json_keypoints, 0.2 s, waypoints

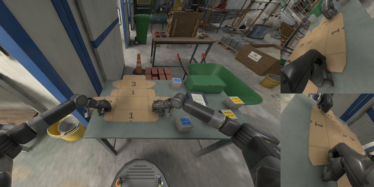R 460 -116 -4, 0 0 -100, 50 86 0, 7, tips 16 17 106, 19 35 72, 6 43 75, -10 40 66, -21 39 60. L 461 243 -4, 0 0 -100, -49 87 0, 7, tips 16 -17 106, 19 -35 72, 6 -44 74, -10 -40 66, -21 -39 59. Base. Head 0 45. Camera 94 1 600, 68 0 -73, 0 -100 0
{"right": {"points": [459.8, -115.7, 116.0, 453.3, -127.2, -4.0, 466.8, -103.9, -3.9], "thumb": [15.9, 17.1, 106.5], "index": [19.4, 34.7, 72.4], "middle": [5.8, 43.2, 74.6], "ring": [-9.9, 40.2, 65.8], "little": [-21.3, 39.2, 59.6]}, "left": {"points": [461.7, 242.9, 116.1, 454.6, 254.4, -3.9, 468.1, 230.7, -3.9], "thumb": [16.5, -17.1, 106.5], "index": [19.5, -35.1, 71.9], "middle": [6.1, -43.6, 74.1], "ring": [-9.8, -40.2, 65.8], "little": [-21.0, -38.8, 59.4]}, "base": [0.0, 0.0, 0.000], "head": [0.000, 0.777]}

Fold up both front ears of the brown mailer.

{"right": {"points": [460.8, -109.9, 114.7, 453.7, -122.0, -5.2, 467.4, -98.5, -5.3], "thumb": [15.9, 16.9, 106.5], "middle": [5.8, 43.2, 74.7], "ring": [-10.0, 41.0, 65.9], "little": [-20.7, 39.0, 59.1]}, "left": {"points": [462.8, 237.1, 115.1, 455.8, 248.6, -5.0, 469.2, 224.8, -4.9], "thumb": [16.4, -16.7, 106.3], "index": [19.5, -35.0, 71.8], "middle": [6.1, -43.5, 74.7], "ring": [-9.5, -40.2, 65.8], "little": [-20.7, -38.8, 59.5]}}
